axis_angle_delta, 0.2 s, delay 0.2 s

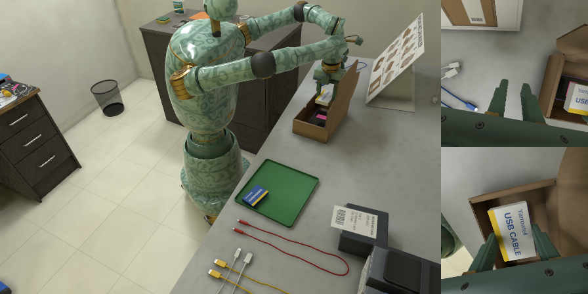R 590 60 108, -1 0 -100, 99 -14 -1, 53. L 612 213 129, 26 -4 -97, -15 -99 0, 22. Base. Camera 783 -1042 814, -42 62 -66, 87 48 -11

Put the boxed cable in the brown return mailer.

right position: 0.1 -0.2 -1.2; rotation: 0.60 -0.63 0.50 0.1; gripper: 4.5
left position: 0.0 0.9 0.4
base: 0.0 0.0 0.0
